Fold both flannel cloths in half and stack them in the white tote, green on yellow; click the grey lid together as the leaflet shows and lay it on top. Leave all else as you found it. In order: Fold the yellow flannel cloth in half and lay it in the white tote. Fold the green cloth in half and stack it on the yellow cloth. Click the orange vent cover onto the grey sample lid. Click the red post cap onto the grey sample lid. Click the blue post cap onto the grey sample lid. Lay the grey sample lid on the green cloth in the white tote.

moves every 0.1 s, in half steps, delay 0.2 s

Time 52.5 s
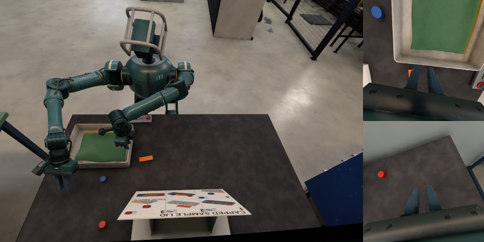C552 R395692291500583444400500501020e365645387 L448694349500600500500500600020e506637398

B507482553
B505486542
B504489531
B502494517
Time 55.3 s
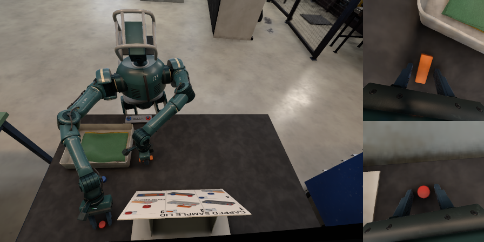C552 R429715265512582445402500478050e383658359 L465716344500600500478500597050e513646400

R500500500500500500461 L500500500500500500462
hold
hold
R500498500 L500498500
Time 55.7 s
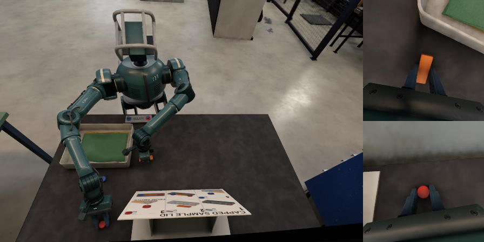C552 R429715266512582445402500478027e383658359 L465716344500600500478500597025e513646400

R500474500 L500478500
R501442503500498500500 L499450502
R501424521500492500500 L503432517500502500500
R499422542500484500500 L507430535
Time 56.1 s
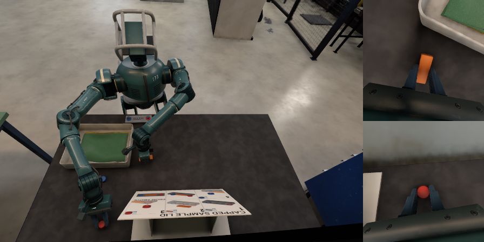C552 R429709266513582445403500478026e383655360 L465711344500600500478500597024e513644401

R500442572500472500500 L510450561500504500500e540444533
R501466597502462501500e412474539 L516474581500506500500
R502482608503458499500e409486544 L519492592502506501500
R503488611503456499500 L520500595502506501500
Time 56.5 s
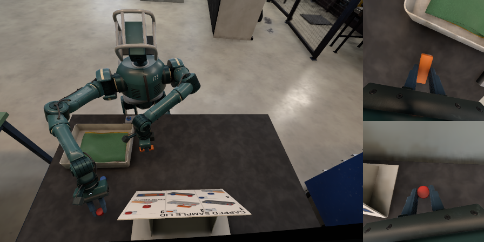C552 R429696280523582448409499459026e368648367 L468700356500600499481501598024e521632408

R502492614503454499500 L519502596503508499500
R503490617503454499500 L518502598503508499500
R502492614502454501500 L519502596502506501500
R502494614502454501500 L520502595500506500500e539474544
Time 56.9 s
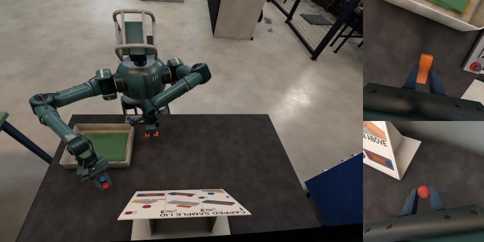C552 R429693305539582459428500431026e350650376 L472700378500600500486500599024e533625417

R500496618503454499500 L519502592501506498500e532476543
R500500618503454499500 L516502586503506499500e530482539
R500502618502454501500 L510502556502504501500
R500500618502454501500
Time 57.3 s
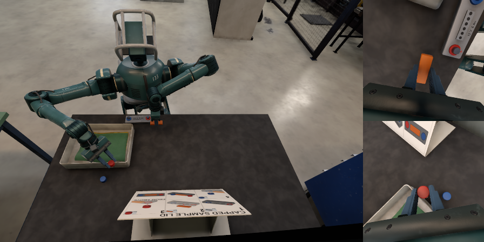C552 R430692330551582474455499411026e339655385 L476700398500600499491501600024e541620426

R499502615503454499500 L499500502
R497504615503454499500e475516532
R497502615502454501500e480512528
R497500606502458501500e485512522
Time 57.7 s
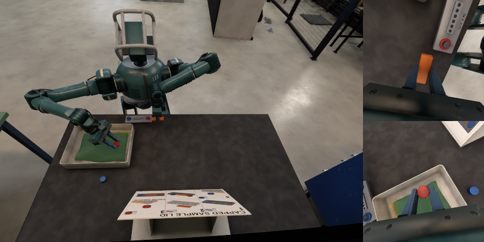C552 R429692356556582492488499401026e332660393 L477700400500600500491500600024e542620428

R497502570503472499500
hold
hold
R502500501
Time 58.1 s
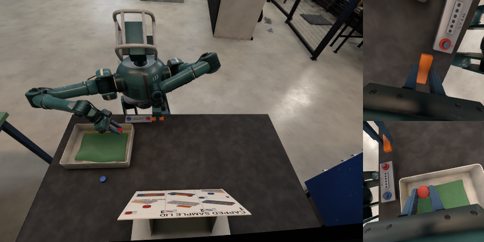C552 R429692371557582504508500400026e330662397 L477700400500600500491500600024e542620427

hold
R500500500
B498497500
B493490500
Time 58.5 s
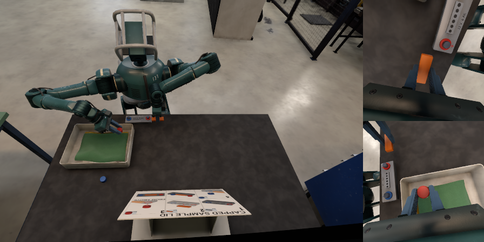C552 R429692371557582505508500400026e330662396 L477700400500600500491500600024e542620427

B487482500
L497500501 B482476500
B479472499
B478469499
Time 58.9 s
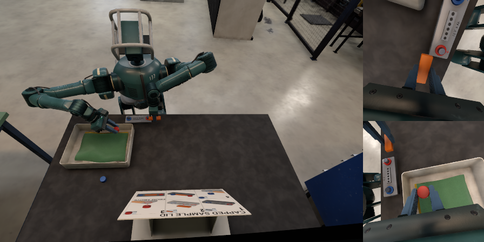C552 R421692373556582505508500400026e322662399 L468700403500600500491500600024e534620430

B478469499
B479471500
B482476500
B487483500
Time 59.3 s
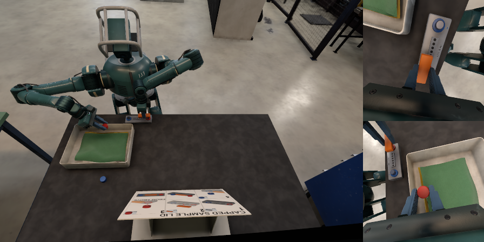C552 R405692378557582505508500400026e306662404 L452701407500600500492500600024e518620434

B493490500
hold
hold
hold
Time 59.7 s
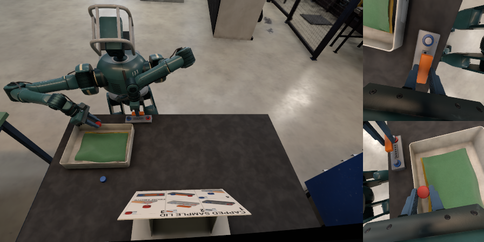C552 R398692380557582505508500400026e299662406 L446701409500600500492500600024e511620436

hold
hold
hold
L498520499
L495538497
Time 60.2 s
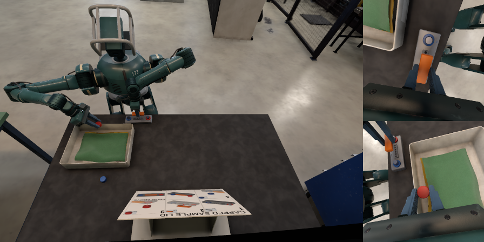C552 R399692380557582505508500400026e300662405 L446701409500600500492500600024e512620436

L495538497
L498528499
L500522500
L499522502
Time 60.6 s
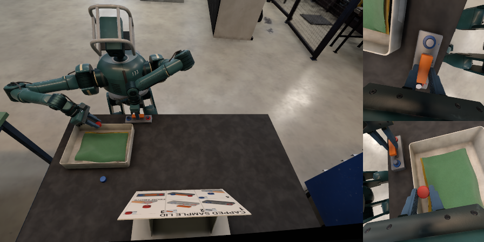C552 R399692380557582505508500400026e300662405 L446707409500600500492500600024e510622432

L500522500
L500520500
L500520500
hold
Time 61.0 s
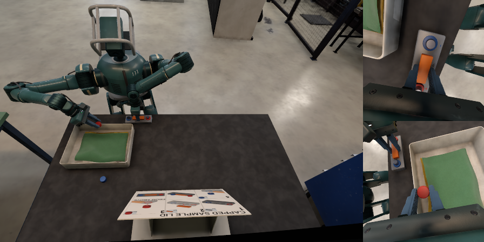C552 R399692380557582504508500400026e300662405 L446711409500600500492500600024e510623431

L502508501
L502500501
L500492500
L500486500
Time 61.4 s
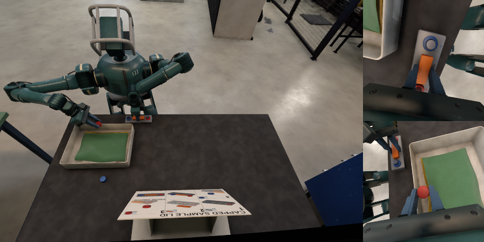C552 R399692380557582505508500400026e300662406 L445711409500600500492500600024e510624431

L500488500
L500494500
hold
hold
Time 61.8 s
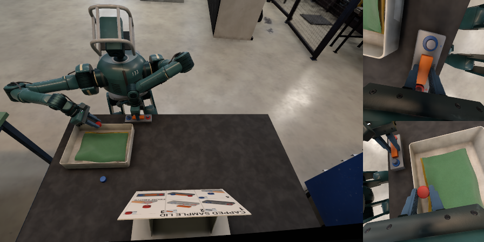C552 R399692380557582505508500400026e300662405 L446710409500600500492500600024e510623432

L500506500
L500512500
hold
hold
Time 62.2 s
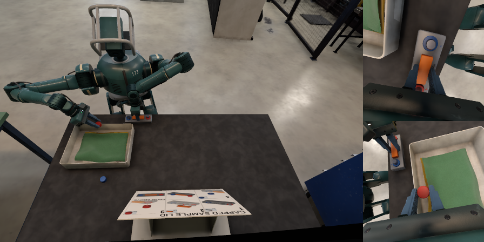C552 R399692380557582505508500400026e300662405 L445711409500600500492500600024e510624431

hold
L500500500500500500526
hold
hold
hold
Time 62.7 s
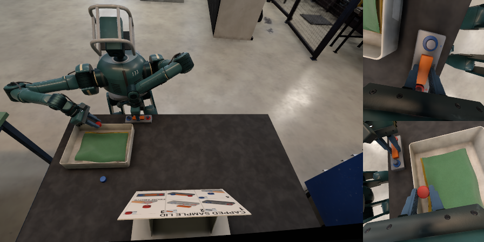C552 R399692380557582505508500400026e300662405 L445711409500600500492500600032e510624431

hold
hold
R518500504 L502484501e501488512
R549500513 L506454501500498500500
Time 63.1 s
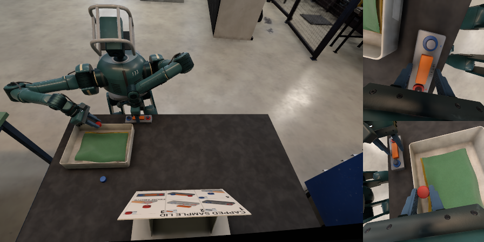C552 R399692380557582505508500400026e300662406 L446711409500600500492500600050e510624431

R575502524 L526438506500496500500
R591502527 L556446514500494500500
R594500531500500500500e576440437 L580462524500492500500
R595500538e584436443 L594476526500490500500
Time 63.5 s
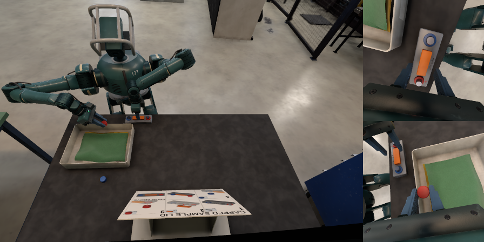C552 R411692383556583505508500400026e309653394 L450701410500600500490500599050e517621440

R591500547 L600482527500488500500
R584500557 L602484528501488498500e569528590
R578504563500500500500 L602486528501488498500e561534593
R575512566 L600486527501488498500e555544592
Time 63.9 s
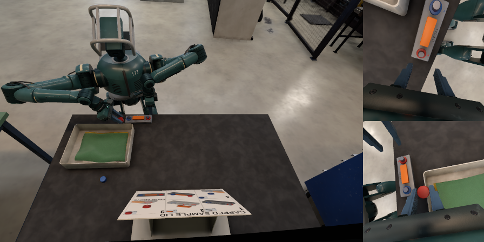C552 R432692392556583505508500400026e329640383 L471696415499600499481501598050e534626459

R567522560 L600486527501488498500e548554588
R551530550498500499500 L600486527501490498500e540558587
R533526532 L600484527501490498500
R515512514 L599484526501488498500
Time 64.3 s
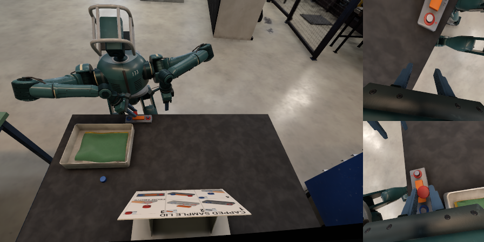C552 R448696406556583505509500400026e351629380 L493692422499600499473500596050e545637479

L575490519501490498500
L533496510
hold
L501500498
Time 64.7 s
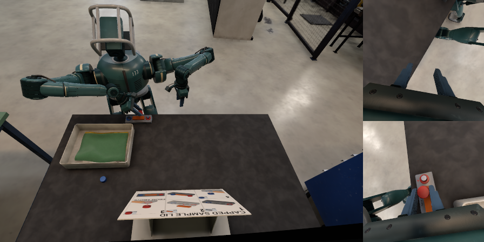C552 R451698410556582505509500400026e355629379 L510690427499600500466500594050e549648490

hold
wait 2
R501500498
hold
hold
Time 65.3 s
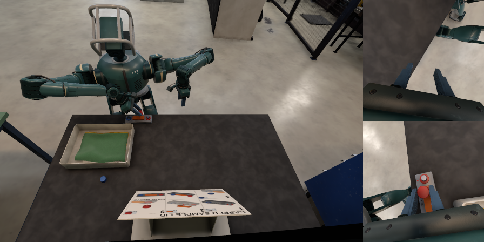C552 R451698409556582505509500400026e355629379 L511690426500600500466500594050e549648490

hold
R524504501
R547508499
R551512501
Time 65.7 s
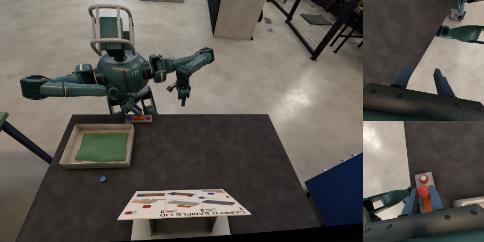C552 R453699409557582505509500400026e357629379 L510690426500600500466500594050e549648490

R540514500
R522518500
R506522501
R500522500
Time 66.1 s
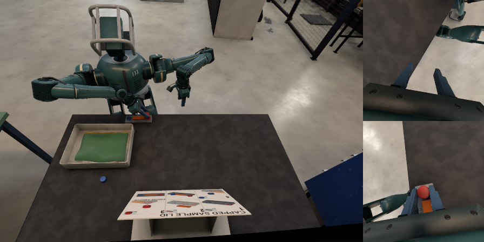C552 R462702409556582505509500400026e367630378 L511690426500600500466500594050e549648490

R500522500e510502498
R500524500
R498522499
R500514500
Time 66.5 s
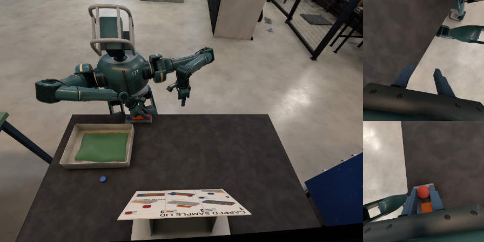C552 R462707409556582505509500400026e369631377 L511690427500600500466500594050e549648490

hold
R500504500
R500498500
R500490500
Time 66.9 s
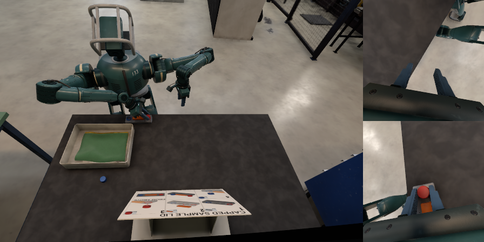C552 R462707409557582505509499400026e369631377 L511690427500600500466500594050e549648490

R500484500
hold
hold
R501498498
